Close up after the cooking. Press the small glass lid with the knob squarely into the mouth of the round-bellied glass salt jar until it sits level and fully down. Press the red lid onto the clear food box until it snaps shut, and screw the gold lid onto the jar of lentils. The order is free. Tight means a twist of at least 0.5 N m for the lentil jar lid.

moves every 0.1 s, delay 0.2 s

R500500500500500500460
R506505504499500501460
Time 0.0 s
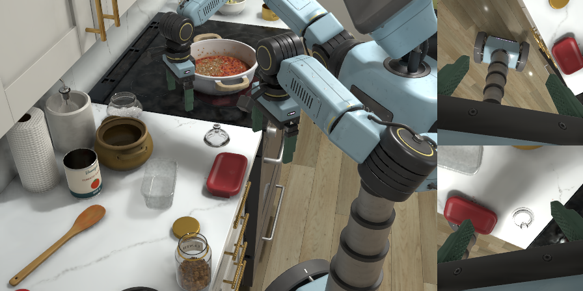C539 R470704547501600500454500589110e522627596 L525673457500600500455500589110e566634396

R514513511498500503460
R521519516498500505460
R525523518498500506473e526523532
R527525517497500506500e529510525
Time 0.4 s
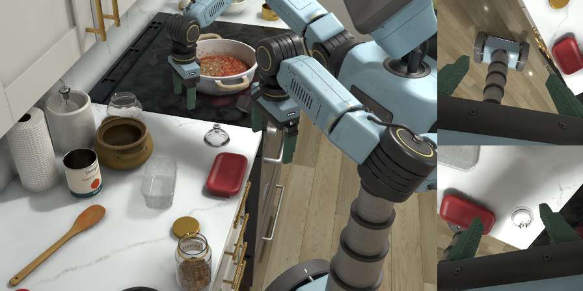C539 R474708550498600498454501589073e525630600 L524673457500600500455500589110e566634396

R527525517497500507500e531490515
R528525520497501507500e531479507
R530527522497501506500e529477503
R531528523497500506500
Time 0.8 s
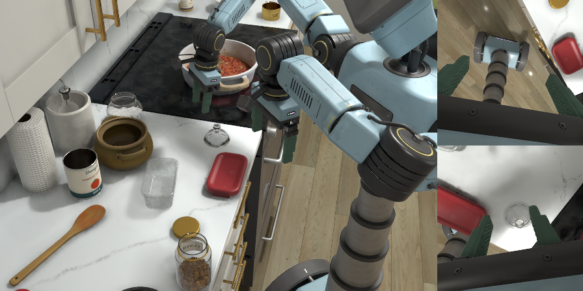C539 R486718557487599493454500589053e537634611 L524673457500600500455500589110e566634396

R527524519497500506500
R521518514498500505500
R511510507
R503503503500500500500
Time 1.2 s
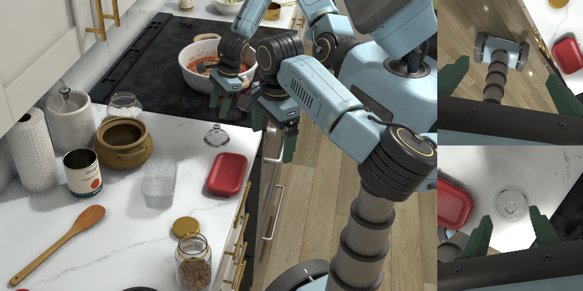C539 R498729565478597488454500589053e548626611 L525673457500600500455500589110e566634396

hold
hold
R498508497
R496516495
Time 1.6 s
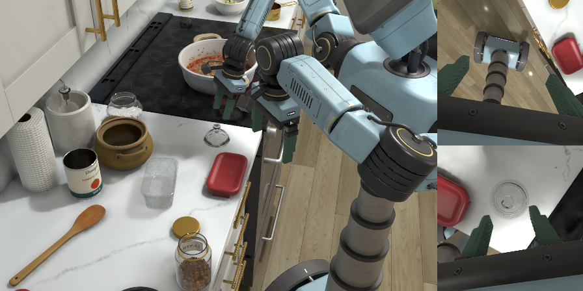C539 R499730567477597488454500589053e550625612 L524673457500600500455500589110e566634396

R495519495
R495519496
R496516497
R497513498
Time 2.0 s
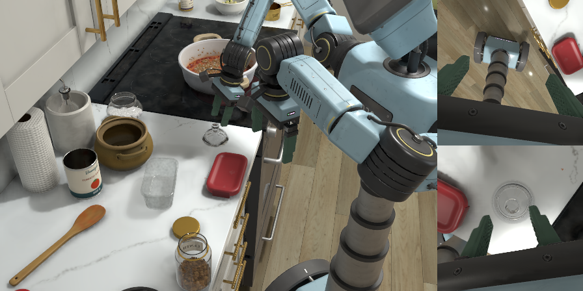C539 R498737565477597488454500589053e546631613 L524673457500600500455500589110e566634396

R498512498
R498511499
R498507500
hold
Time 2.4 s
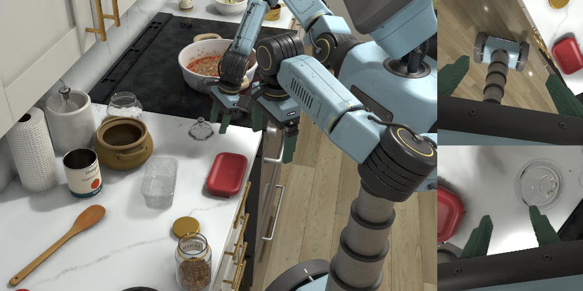C539 R497743564477597488454500589053e542638614 L525673457500600500455500589110e566634396

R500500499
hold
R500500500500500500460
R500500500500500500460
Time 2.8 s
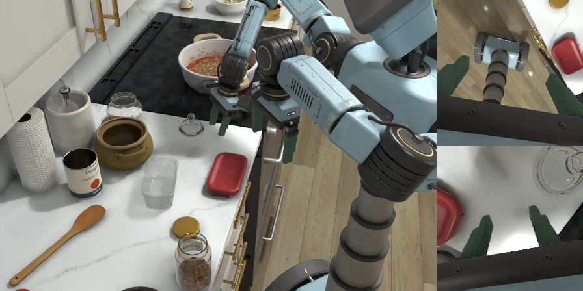C539 R496744564477597488454500589053e541640615 L525673457500600500455500589110e566634396

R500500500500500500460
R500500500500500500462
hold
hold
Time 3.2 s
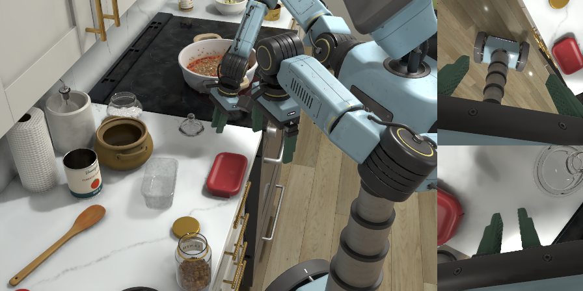C539 R496744564477597488454500589023e541640615 L525673457500600500455500589110e566634396

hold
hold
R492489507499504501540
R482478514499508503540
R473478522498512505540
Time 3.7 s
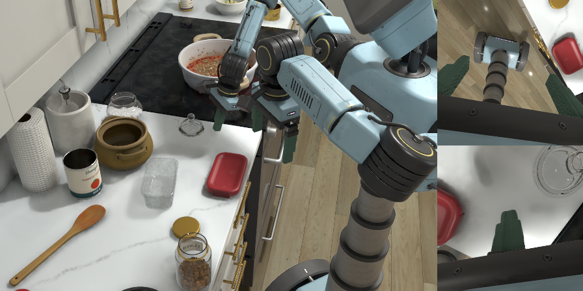C539 R496744564477597488454500589000e541640615 L525673457500600500455500589110e566634396

R468483527498515506539
R469489527498513505500
R474493522499510504500
R485497512499506502500
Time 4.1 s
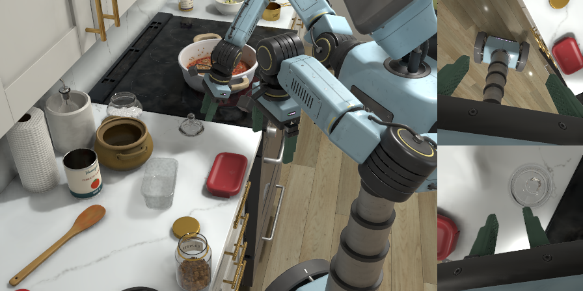C539 R486736572469595491470500595043e545634614 L525673457500600500455500589110e566634396

hold
R500500500
hold
R500501500
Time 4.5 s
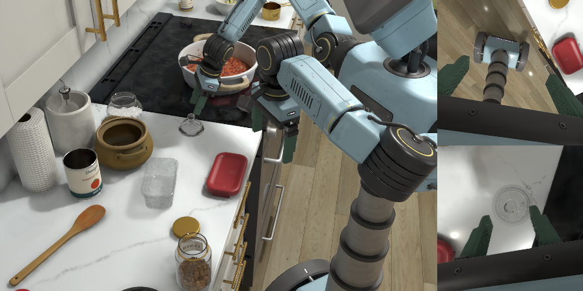C539 R478734578465593492479501598054e545634614 L525673457500600500455500589110e566634396

R497508500501500500500
R494516499501499501500
R493517499
R494515500500500500500
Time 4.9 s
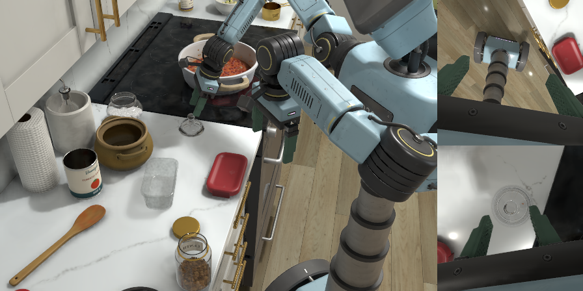C539 R478736578465593493479500598054e544635614 L525673457500600500455500589110e566634396

R496513499
R496511499
R497507499
hold
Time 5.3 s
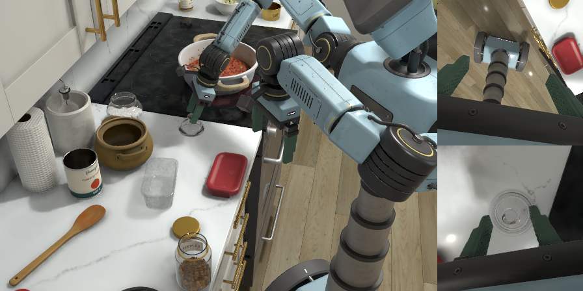C539 R475743578465593492479500598054e541642615 L525673457500600500455500589110e566634396

hold
hold
hold
R500500500500500500460
R500500500500500500460
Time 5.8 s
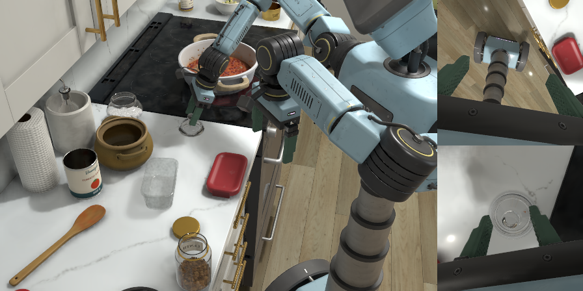C539 R475744578465593493479500598054e540643615 L525673457500600500455500589110e566634396

R500500500500500500460
R500500500500500500470
hold
hold
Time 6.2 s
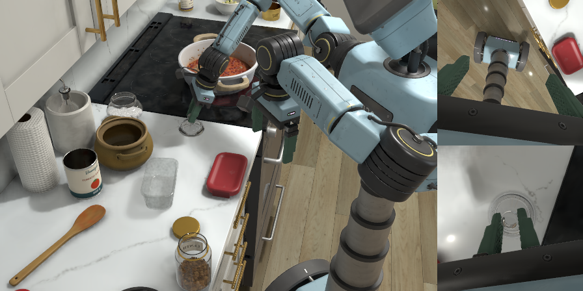C539 R475744578465593493478500598021e540643615 L525673457500600500455500589110e566634396

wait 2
R497488502500502500500
R492475503500505500500
R479471507500507500500
R467473511500508500500
R460475513500508500500
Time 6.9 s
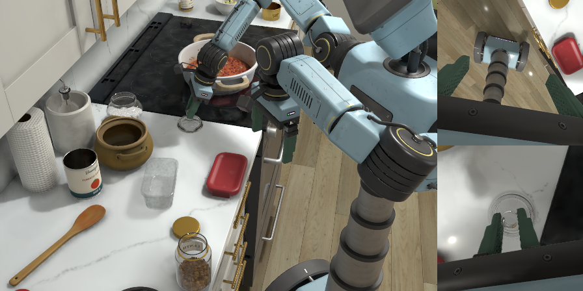C539 R473739578465593494482500598021e541641615 L524673457500600500455500589110e566634396

R458476514500508500500
R459477514500508501500
R458478514500509501500
R457480515500509501500
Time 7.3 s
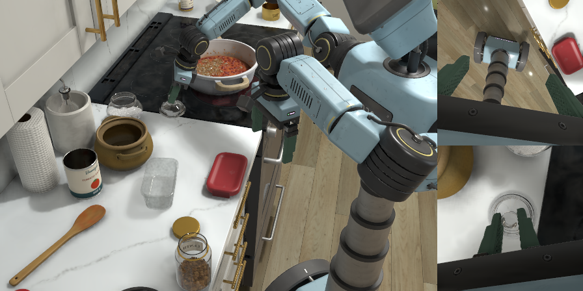C539 R457728584465594498494500600021e538645615 L524673457500600500455500589110e566634396

R459484515500508500500
R466491513500506500500e476556483
R475498509501505500500e479537481
R486499504e488518488
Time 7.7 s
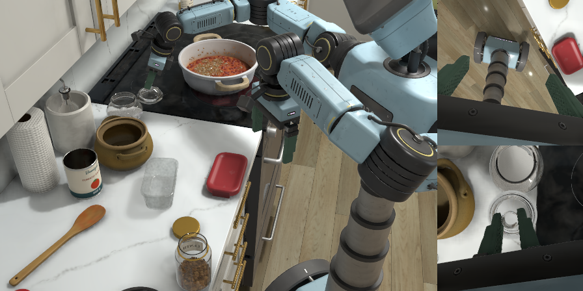C539 R439719590464593502506500600021e529666613 L524673457500600500455500589110e566634396

R495500500e496505496
hold
hold
R488501504
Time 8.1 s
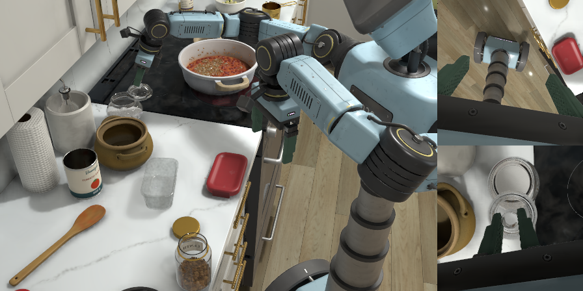C539 R432719592465593504510499599021e524676607 L524673457500600500455500589110e566634396

R475502508
R469504508499500500500
R470504508
R480507505
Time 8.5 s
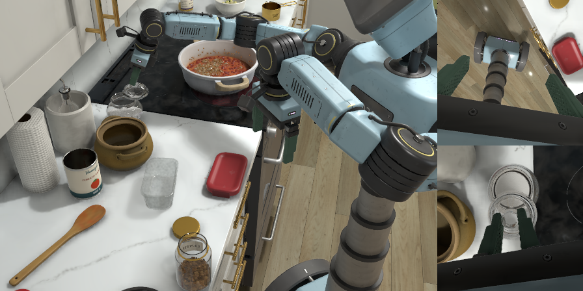C539 R427719594465593504510500599021e519680603 L525673457500600500455500589110e566634396

R489509502
R496511501
R498511501
R500511500
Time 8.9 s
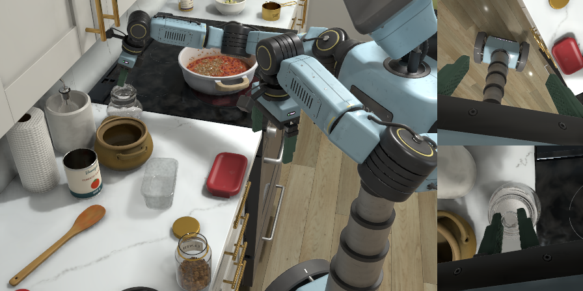C539 R418722596464593504510500599021e511682593 L525673457500600500455500589110e566634396

R500509500
R501509500
hold
hold
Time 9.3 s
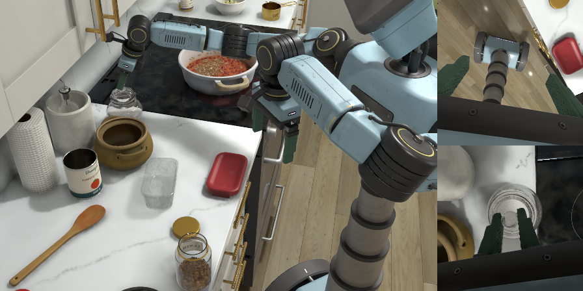C539 R417724597463593504510500599021e511683593 L525673457500600500455500589110e566634396

R501516500
R501521500
R501526500
R500528500
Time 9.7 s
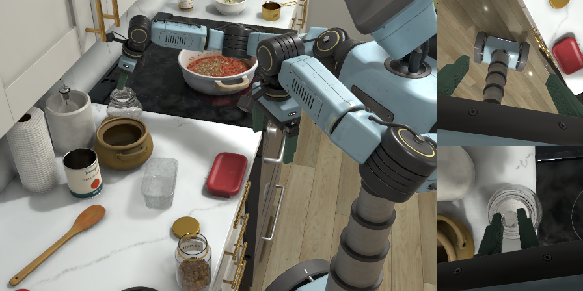C539 R417725597462592504510500599021e512683593 L525673457500600500455500589110e566634396

R501526500
R501522500
R501516500
R500509500
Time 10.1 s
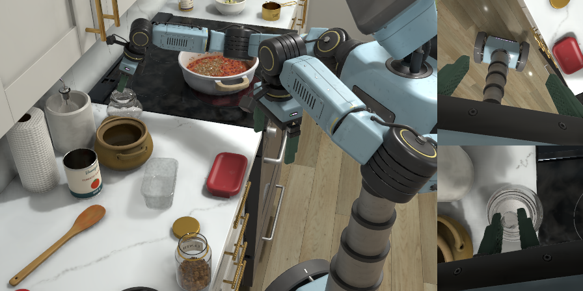C539 R417727597461592504510500599021e512684593 L525673457500600500455500589110e566634396

R500502500
R500497500
R500496500
hold
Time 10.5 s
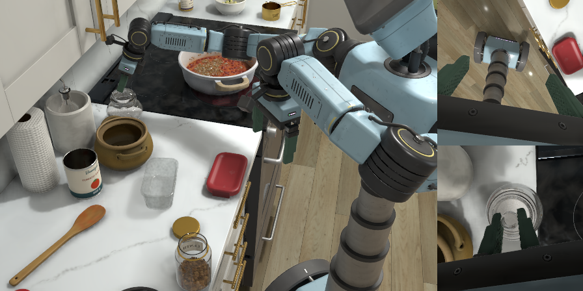C539 R417727597463593504510500599021e511684593 L525673457500600500455500589110e566634396

hold
hold
R500500500500500500500
hold
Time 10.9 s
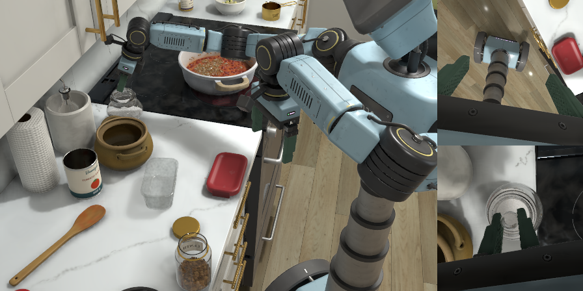C539 R417726597464593504510500599021e511684592 L524673457500600500455500589110e566634396

hold
hold
R501499500500500500532
hold
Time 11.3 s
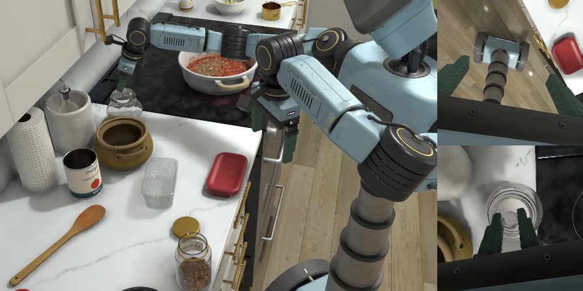C539 R417727597464593504510500599021e511684592 L524673457500600500455500589110e566634396

hold
hold
hold
hold
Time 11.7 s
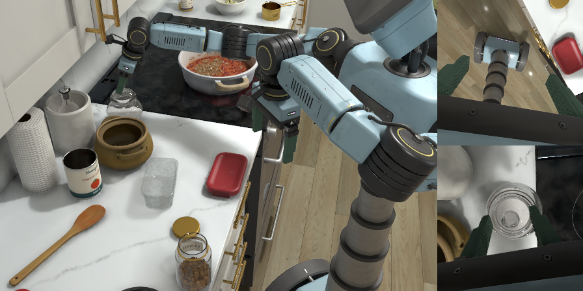C539 R417726597464593504510500599053e511684592 L525673457500600500455500589110e566634396

hold
R505485499500500500540
R512473496500499500540
R521477489501494500540
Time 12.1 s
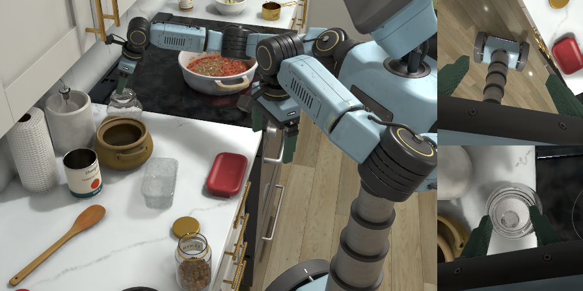C539 R417726597464593504510500599053e511684592 L525673457500600500455500589110e566634396

R528491479502488498538
R533501472502484496500
R535507469503483495500
R536510467503482495500
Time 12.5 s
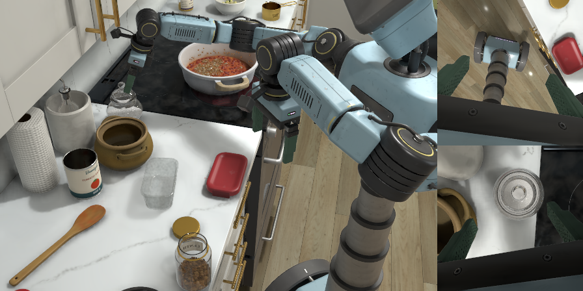C539 R427718590465594502498497600108e518681601 L525673457500600500455500589110e566634396

R537511467502482496500
R537511467502482496500
R536510468503482495500
R536510468503482495500
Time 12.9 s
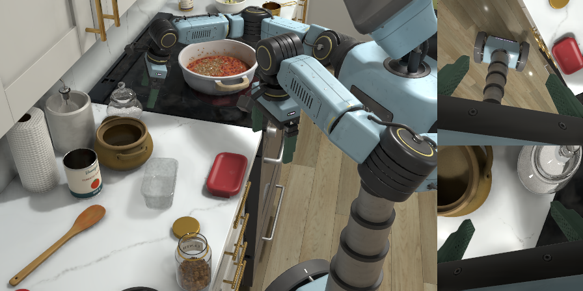C539 R443722577471596498472494596110e526675609 L525673457500600500455500589110e566634396

R536510468502482495500
R537511468502482495500
R537510468503482495500
R536510468503482496500
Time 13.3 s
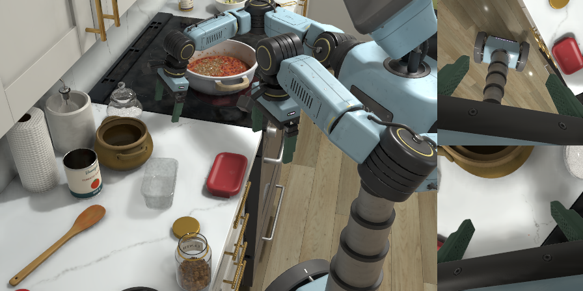C539 R459726563479598496447492585110e529669612 L525673457500600500455500589110e566634396

R536510468502482496500
R536510469503482495500
R536510469503482495500
R536510469503482495500
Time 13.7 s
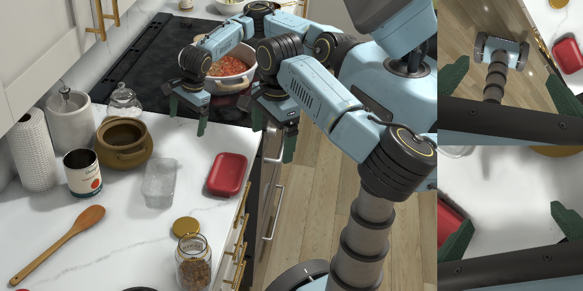C539 R475731549486599495426493567110e528672611 L525673457500600500455500589110e566634396

R537510469503482495500
R537510469503483496500
R536510470503483496500
R533509472502484496500
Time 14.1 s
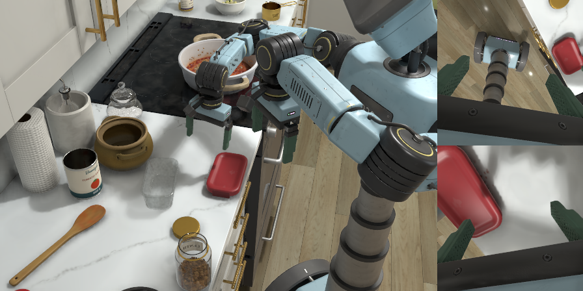C539 R491735535494600497410496544110e525684606 L525673457500600500455500589110e566634396

R527507477502487496500
R516504487501492498500
R505502495
R501501499500500499500
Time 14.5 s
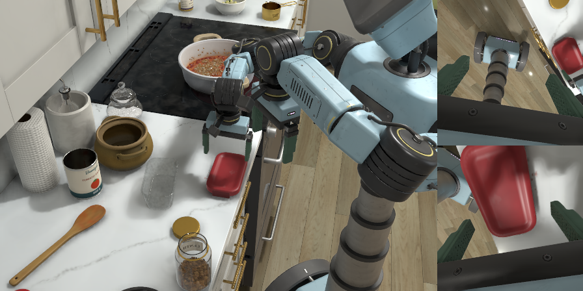C539 R504738525499600500403499524110e521696597 L525673457500600500455500589110e566634396

R500500500
hold
R499501500
R499510497
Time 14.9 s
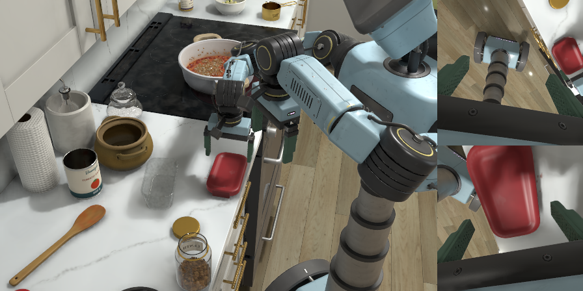C539 R505738524500600500403500523110e520697596 L525673457500600500455500589110e566634396

R499518493
R498520493
R498519495
R499517497
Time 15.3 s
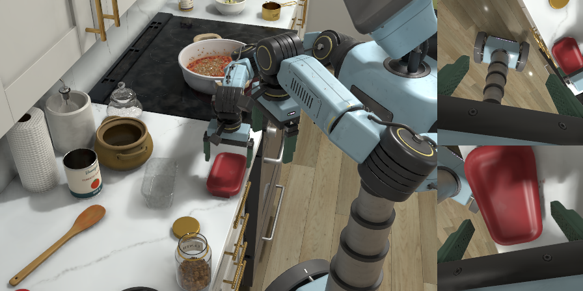C539 R504742523500600500403500523110e521700595 L525673457500600500455500589110e566634396

R500516499
R500515500
R500513500
R500508500
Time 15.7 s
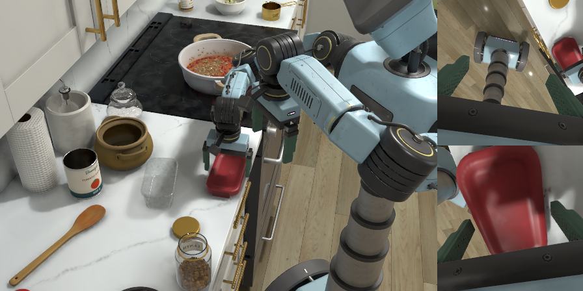C539 R504751521500600500403500523110e522703593 L525673457500600500455500589110e566634396

hold
R500500500
hold
R500500500500500500483
hold
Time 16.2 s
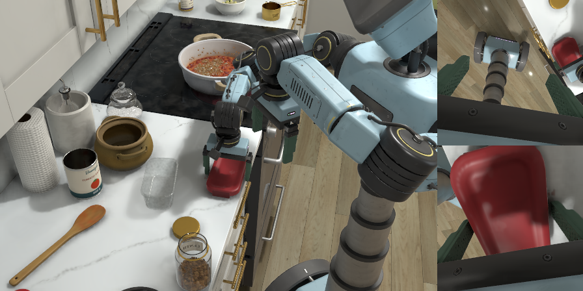C539 R504754521500600500403500523110e523704593 L525673457500600500455500589110e566634396

hold
hold
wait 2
R498488499499498501500
R493477498499495503500
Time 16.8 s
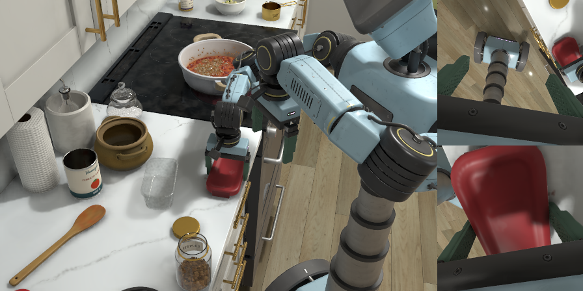C539 R504754521500600500403500523097e523704593 L525673457500600500455500589110e566634396

R481472494499493505500
R469472490498493505500
R463473488498492505500
R463476488498492505500
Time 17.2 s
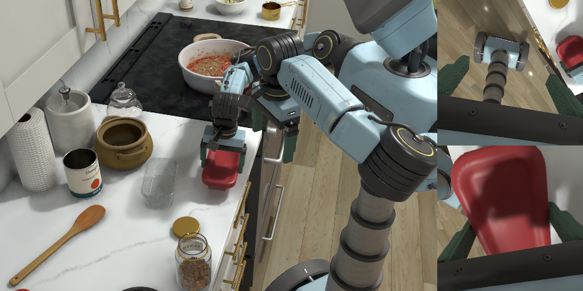C539 R498744519495600498401495516097e520702593 L525673457500600500455500589110e566634396

R470481490498494504500
R477485493499496504500
R487492496
R496498499500499501500
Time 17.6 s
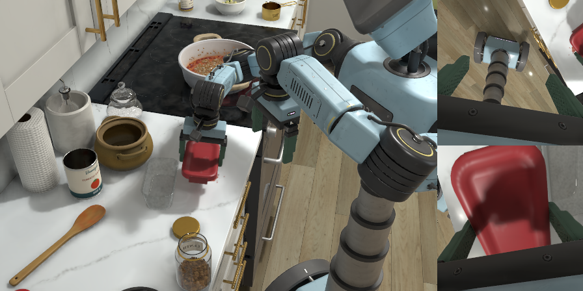C539 R484735515489599494401489506097e514699587 L525673457500600500455500589110e566634396

R500500500
hold
R498500499
R488501496
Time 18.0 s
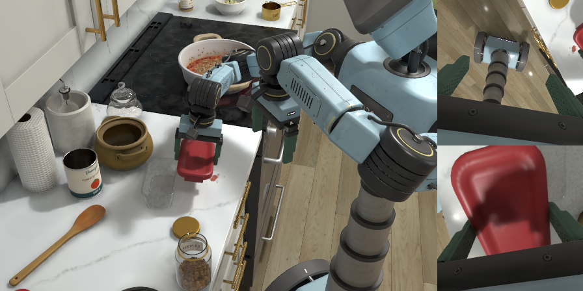C539 R482734514487599494401488504097e513699585 L525673457500600500455500589110e566634396

R476502493
R465503491
R459503489499500500500
R464503490
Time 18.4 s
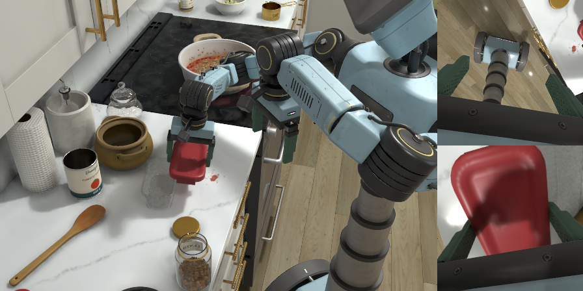C539 R474734512488599494401488504097e511699582 L525673457500600500455500589110e566634396

R473503492
R482505495500500502500
R490507497500500502500
R495506495
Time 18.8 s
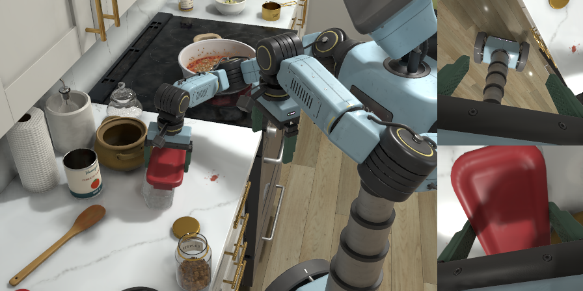C539 R460736508488599494401488504097e506699573 L525673457500600500455500589110e566634396

R498505491501501501500
R499506493506501501500
R498507497510501502500
R494505501508501501500
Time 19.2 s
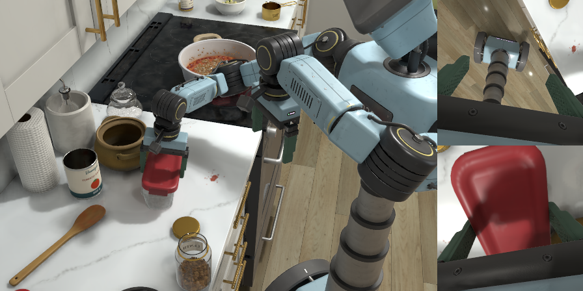C539 R458738505486599495401486505097e506700570 L525673457500600500455500589110e566634396

R491502503503500499500
R492504503498500493500
R495507501496500488500
R498509500496500489500
